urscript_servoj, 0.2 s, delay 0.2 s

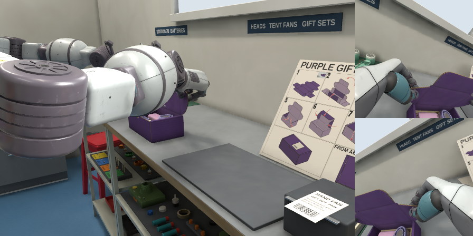R joints 92 60 -69 109 59 -29 86, 801 -150 161, 15 80 -58, 98 -19 0, 0, tips 21 47 153, 30 65 155, 6 68 154. L joints 104 61 -83 107 63 -23 86, 806 150 162, 12 -81 -58, -99 -15 0, 0, tips 21 -47 153, 30 -65 155, 6 -67 155. Torso joints 392. Base. Camera 283 -1086 368, 44 86 -26, 88 -47 -6
servoj([1.6056, 1.0554, -1.2033, 1.9040, 1.0241, -0.5143, 1.5085]) # right
rq_move(255) # right
set_thumb([0.021, 0.047, 0.153]) # right
set_index([0.030, 0.065, 0.155]) # right
set_middle([0.006, 0.068, 0.154]) # right
servoj([1.8069, 1.0713, -1.4502, 1.8742, 1.0982, -0.4080, 1.5005]) # left
rq_move(255) # left
set_thumb([0.021, -0.047, 0.153]) # left
set_index([0.030, -0.065, 0.155]) # left
set_middle([0.006, -0.067, 0.155]) # left
set_torso([0.392])
set_base([0.000, 0.000, 0.0000])

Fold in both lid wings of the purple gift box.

servoj([1.4341, 1.0116, -1.0288, 2.0698, 0.5210, -0.8243, 2.0162]) # right
rq_move(254) # right
set_thumb([0.023, 0.058, 0.150]) # right
set_index([0.030, 0.056, 0.151]) # right
set_middle([0.006, 0.065, 0.153]) # right
servoj([1.5980, 1.0528, -1.2221, 2.0449, 0.5427, -0.7319, 2.0655]) # left
set_thumb([0.022, -0.059, 0.149]) # left
set_index([0.030, -0.057, 0.152]) # left
set_middle([0.006, -0.064, 0.153]) # left
set_torso([0.391])
set_base([0.000, 0.000, 0.0004])
